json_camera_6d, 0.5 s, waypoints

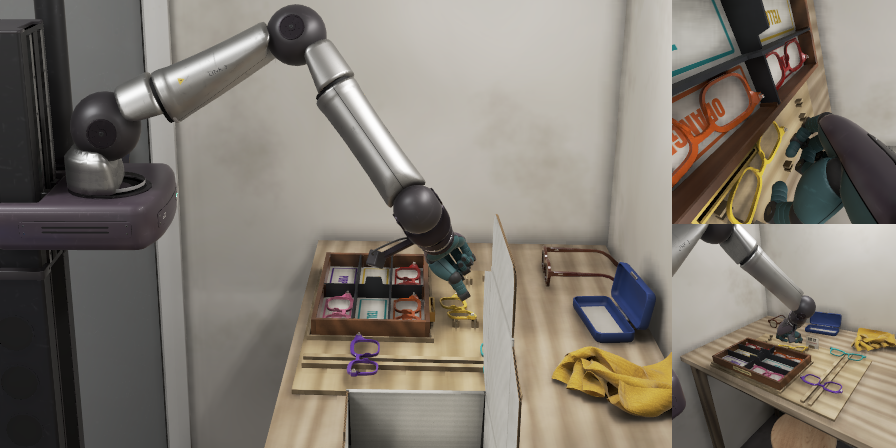R 221 123 1848, 56 79 24, -10 -23 97, 17, tips 17 24 106, 17 70 107, 6 43 74, -10 40 66, -21 39 59. Base. Camera 731, -1 -95 -31
{"arm": {"position": [0.221, 0.123, 1.848], "rotation": [-0.824, 0.564, 0.053, -0.095, -0.230, 0.968], "gripper": 0.017, "thumb": [0.017, 0.024, 0.106], "index": [0.017, 0.070, 0.107], "middle": [0.006, 0.043, 0.074], "ring": [-0.010, 0.040, 0.066], "little": [-0.021, 0.039, 0.059]}, "base": [0.000, 0.000, 0.000]}

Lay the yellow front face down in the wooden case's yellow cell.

{"arm": {"position": [0.222, 0.150, 1.857], "rotation": [-0.814, 0.578, 0.059, -0.094, -0.231, 0.968], "gripper": 0.013, "thumb": [0.017, 0.029, 0.106], "index": [0.017, 0.065, 0.107], "middle": [0.006, 0.044, 0.074], "ring": [-0.010, 0.040, 0.065], "little": [-0.022, 0.040, 0.059]}, "base": [0.000, 0.000, 0.000]}
